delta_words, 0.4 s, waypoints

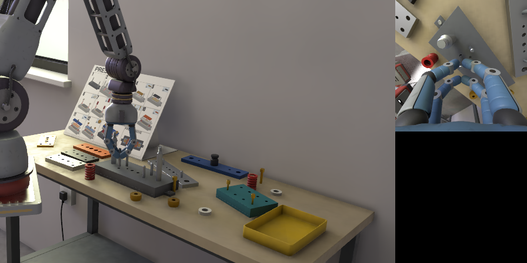R -197 422 1329, 0 100 0, 99 0 17, 3, tips 18 -9 147, 18 9 148, -18 6 145, -18 -6 145. Camera 1308, 2 25 97, 100 -8 0

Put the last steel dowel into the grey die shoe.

R left 1 down 6 close 3t500507497i500489495m500495498r500505498
